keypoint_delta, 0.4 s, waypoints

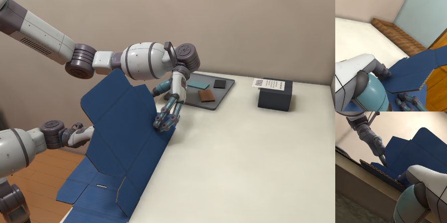R -192 612 727, 76 59 -28, 55 -81 -21, 119, tips 21 -14 152, 30 129 154, 6 131 154. L -79 482 769, -80 50 -34, -45 -12 88, 119, tips 21 14 152, 30 -128 154, 6 -130 155. Base. Camera 1370, -3 53 85, 100 5 0

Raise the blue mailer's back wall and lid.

R503506497498495499493517501t500500500i500495501m500490502 L481494490540554536508531520t500500500i500498500m501505501 B500500500
